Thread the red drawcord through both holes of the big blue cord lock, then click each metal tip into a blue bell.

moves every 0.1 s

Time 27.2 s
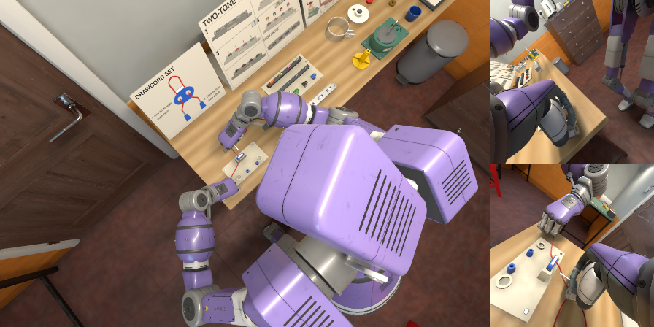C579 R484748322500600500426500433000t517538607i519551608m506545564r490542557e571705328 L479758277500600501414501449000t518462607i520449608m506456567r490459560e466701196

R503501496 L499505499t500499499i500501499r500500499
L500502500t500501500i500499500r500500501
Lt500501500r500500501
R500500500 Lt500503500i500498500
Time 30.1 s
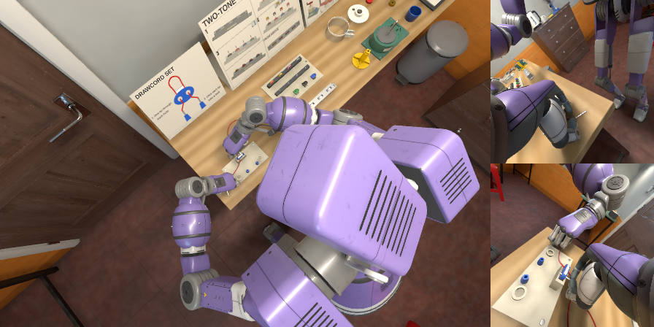C579 R489748316504600496426500433000t517538607i519551608m506545564r490542557e575706327 L478758282500600500406500467006t517468606i518438608m506457574r490460566e464702206

R503502496491500492500
R502501497493500493500
hold
hold
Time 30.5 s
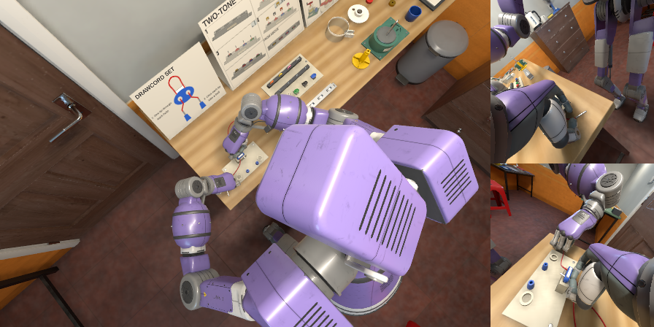C579 R490748314513598487426501433000t517538607i519551608m506545564r490542557e571705327 L478758282500600500406500467006t517468606i518438608m506457574r490460566e464702206

hold
Rt501504498i501497498
Rt500500499i500502499m500501503r500499504
Rt500496500i499508500m500499504r500500507
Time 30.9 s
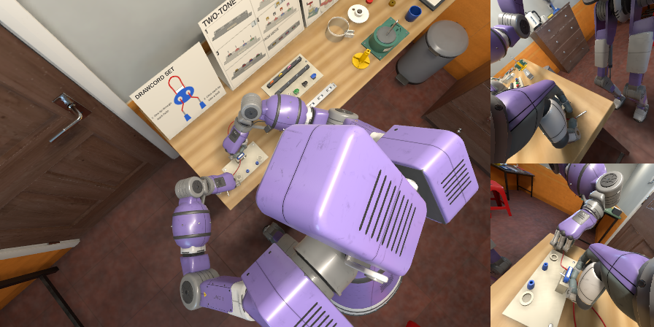C579 R490748314513598487426501433000t518539607i519552608m506545564r490542558e571705327 L478758282500600500406500467006t517468606i518438608m506457574r490460566e464702206

Rt500494500i499510500m500499509r500500507
Ri498509501r500499505
Ri499506500r500499503
Ri499504500m500500502r500499502
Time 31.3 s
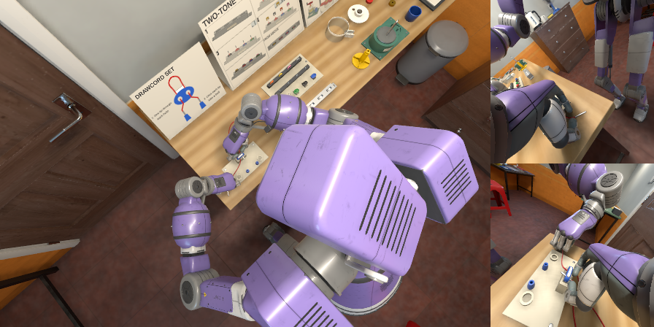C579 R490748314513598487426501433005t517533606i518562608m507544573r490541565e571705327 L478758282500600500406500467006t517468606i518438608m506457574r490460566e464702206

hold
hold
Ri500500501
Ri500499501
